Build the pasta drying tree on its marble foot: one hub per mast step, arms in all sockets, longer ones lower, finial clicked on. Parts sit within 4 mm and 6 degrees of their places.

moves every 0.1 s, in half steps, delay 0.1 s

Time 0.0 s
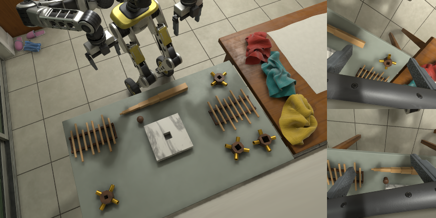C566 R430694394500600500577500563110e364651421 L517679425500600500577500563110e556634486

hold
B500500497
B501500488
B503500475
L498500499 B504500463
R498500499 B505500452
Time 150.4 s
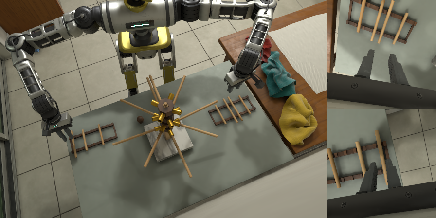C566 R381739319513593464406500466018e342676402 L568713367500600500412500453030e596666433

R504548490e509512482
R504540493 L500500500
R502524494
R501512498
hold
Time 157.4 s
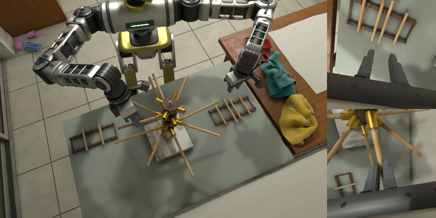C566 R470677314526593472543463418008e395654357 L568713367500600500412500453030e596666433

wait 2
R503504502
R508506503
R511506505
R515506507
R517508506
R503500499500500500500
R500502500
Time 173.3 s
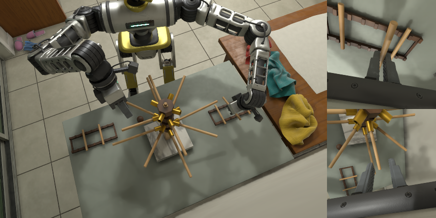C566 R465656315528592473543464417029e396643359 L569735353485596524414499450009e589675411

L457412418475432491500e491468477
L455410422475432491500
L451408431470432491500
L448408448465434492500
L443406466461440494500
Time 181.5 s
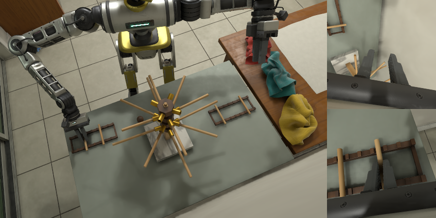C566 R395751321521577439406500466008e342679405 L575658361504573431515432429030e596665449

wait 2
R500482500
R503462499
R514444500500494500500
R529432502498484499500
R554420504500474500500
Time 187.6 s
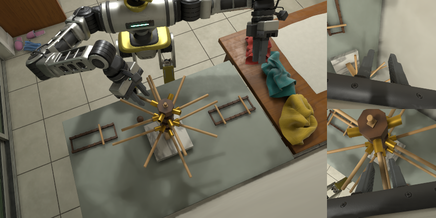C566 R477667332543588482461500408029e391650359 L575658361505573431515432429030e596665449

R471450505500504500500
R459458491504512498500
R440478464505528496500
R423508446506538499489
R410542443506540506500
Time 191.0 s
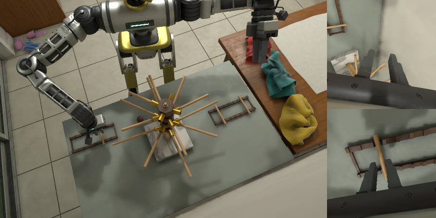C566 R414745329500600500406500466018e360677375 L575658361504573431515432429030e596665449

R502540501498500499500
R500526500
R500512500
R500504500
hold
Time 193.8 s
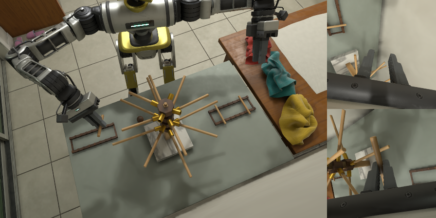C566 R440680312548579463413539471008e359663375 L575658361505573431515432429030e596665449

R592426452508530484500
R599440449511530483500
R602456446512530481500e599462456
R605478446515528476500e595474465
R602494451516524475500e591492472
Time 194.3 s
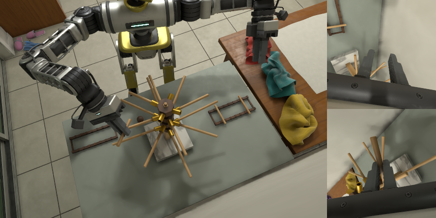C566 R467663299550576457417555500008e383653361 L575658361505573431515432429030e596665449

R582508467513516475500
R560514488509508478500
R534512510506504487500
R518510523
R508506517
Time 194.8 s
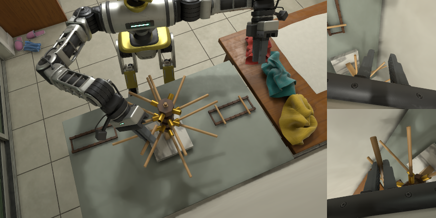C566 R484665294558571459428568515008e398653356 L575658361505573432515432428030e596665449

hold
hold
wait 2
R502502504
R505502508
R505502510
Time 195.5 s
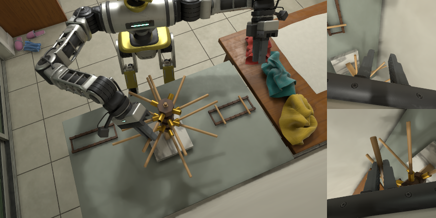C566 R485666297558571459428568515008e398654356 L575658361504573431515432429030e596665449

R504502509
R504502509
R504502509
R504502509
R505502510
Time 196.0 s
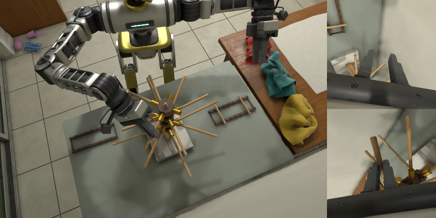C566 R486666299558571459428568515008e397654356 L575658361504573431515432429030e596665449

R505502510
R504502509
R504502509
R504502509
R504502509
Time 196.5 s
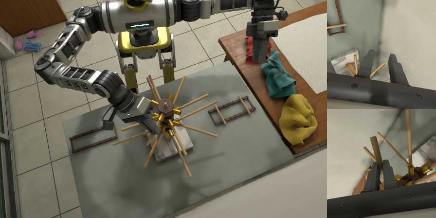C566 R488667302558571459428568515008e396654356 L575658361504573431515432429030e596665449

R505502510
R505502510
R505502508
hold
hold
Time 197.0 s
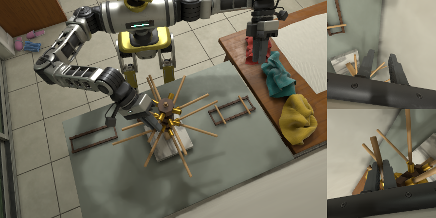C566 R489667305558571459428568515008e396654357 L575658361504573431515432429030e596665449

hold
R499500502500500500521
hold
R500500500
hold
R495494504 L504506498502496501500
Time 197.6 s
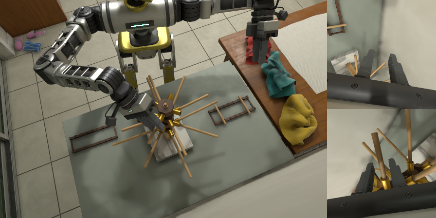C566 R489667305558571459428568515029e396654357 L575658361504573431515432429030e596665449

R484480511 L510518495502488504500
R473466516 L520536491505478510500
R469458519 L528558489507466516500
R472448506 L534580488508454521489
R480432487 L533600493506446528500
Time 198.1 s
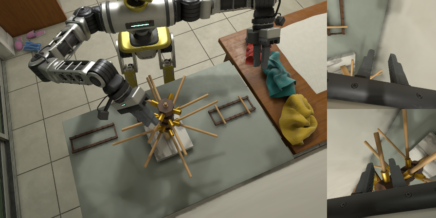C566 R485662308558570459428568515029e392651358 L578664360509575434528435429030e596666450

R487434475 L532612499502440530500
R493450477500500500500 L528616504498440529500
R496470483e513490501 L522616509495442530500e494508532
Re506492502 L516616515491442532500e493508533
L512612519486442534500e494502536
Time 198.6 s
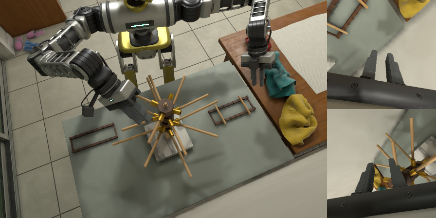C566 R480647304558570459428568515029e396645359 L587693359520581444575451456019e595667458

L507612526483444534500e492500535
L502604530481448533500e491500532
R500498500e500502500 L499596532480452532500e492500528
Re498498499 L497584531479456529500e492502524
L494572532480462528500
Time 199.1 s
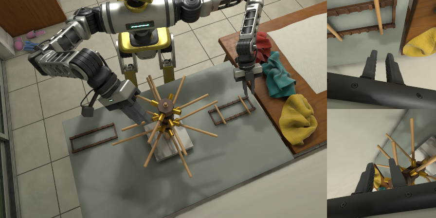C566 R480646303558570459428568515029e396644359 L589726366524579443597479512019e592668466

L494558525485472524500
R500502500 L498542515492482516500
L500524504496490510500
hold
L500502500
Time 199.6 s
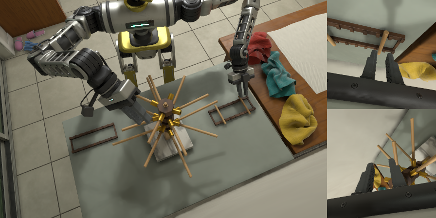C566 R480646304558570459428568515029e396644359 L588740372524576440593499536019e591669469

hold
hold
L506516487500498500500
L512530474
L513538468
L512538470
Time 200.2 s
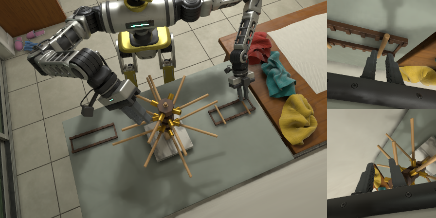C566 R480646303558570459428568515029e396644359 L590745368524576440593500537019e593669464

L509530478
L507520485
L504510493
hold
hold
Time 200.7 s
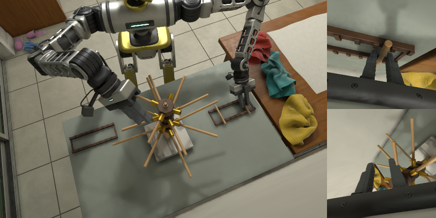C566 R480646303558570459428568515029e396644359 L592751363524576440593500537019e595670455

L500500500501500498481
hold
hold
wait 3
L499480502
L498458499
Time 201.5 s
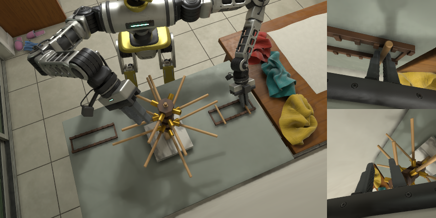C566 R480646304558570459428568515029e396644359 L592751363525576440593499537009e595670455

L489440488503506502500
L478428474508512503500
L462412462510518504500
L447400457507524507500
L437394461506524509500
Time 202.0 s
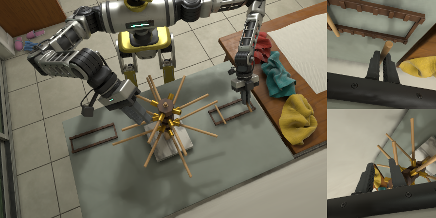C566 R480646304558570459428568515029e396644359 L587733358518579442596500530009e595669457

L434394466504522509500
L430394472501522510500
L428394479498520511500
L424394485495520511500
L422396489494520510500
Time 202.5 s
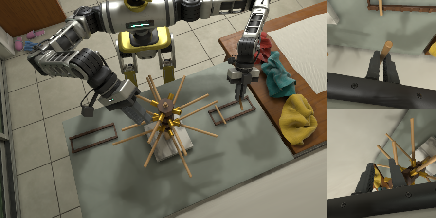C566 R480646303558570459428568515029e396644359 L570706350501582442599507510009e596667448

L419398494495518508500
L416400499496518507500e495470447
L411404506495520504500e493458448
L406410510496520500500e490456441
L399422514499520497500e483452430
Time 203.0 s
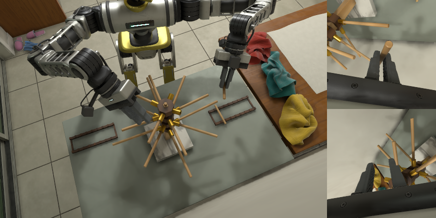C566 R480646303558570459428568515029e396644359 L545675349483578440598514490009e596660435

L394436518502524494500e473444426
L389458522507526485500e460434421
L389482522513526480500
L409506509517524480500
L437520496515518484500
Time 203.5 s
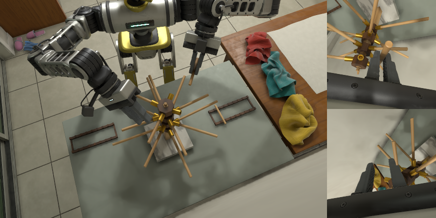C566 R480646304558571459428568515029e396644359 L519661354478582447595506471009e586644413

L464522482508510491500
L481512474
L492504483500500500500
L499502494
hold
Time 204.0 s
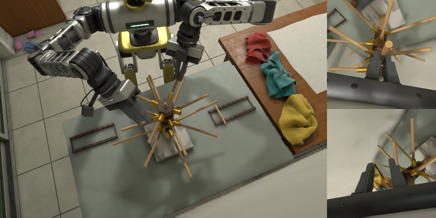C566 R480646303558570459428568515029e396644359 L506665350482588457592500460009e578640402

L500500500
hold
L498500496501500498500
L497500493503500499500
L496500491
L496502491
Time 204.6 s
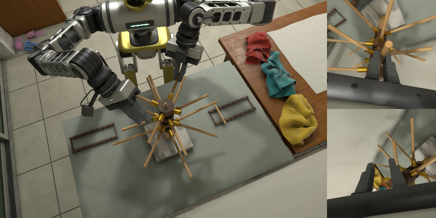C566 R480646304558570459428568515029e396644359 L505665350482589457592500461009e577640401

L496502491
L496502491
L496502491
L495502492
L495502492
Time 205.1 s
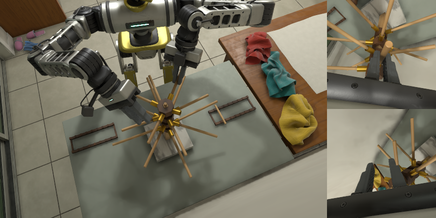C566 R480646304558570459428568515029e396644359 L505665347482589458592500461009e576640399

L496502491
L496502491
L495502490
L495502490
L496502491
